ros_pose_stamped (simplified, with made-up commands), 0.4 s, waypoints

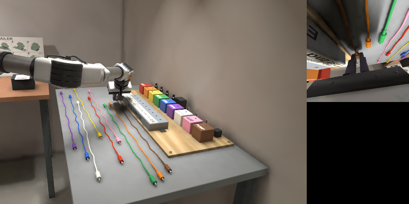R 696 387 33, -24 59 -77, -93 -37 0, 11. Base. Camera 839 -816 443, 4 94 -33, 100 -2 6
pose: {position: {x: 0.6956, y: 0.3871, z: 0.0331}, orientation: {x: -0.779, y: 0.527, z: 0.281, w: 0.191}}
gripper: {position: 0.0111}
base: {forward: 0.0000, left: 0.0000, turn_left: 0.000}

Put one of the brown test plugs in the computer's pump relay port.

pose: {position: {x: 0.7199, y: 0.3574, z: 0.1603}, orientation: {x: -0.881, y: 0.445, z: 0.143, w: 0.075}}
gripper: {position: 0.0000}
base: {forward: -0.0001, left: -0.0001, turn_left: 0.000}
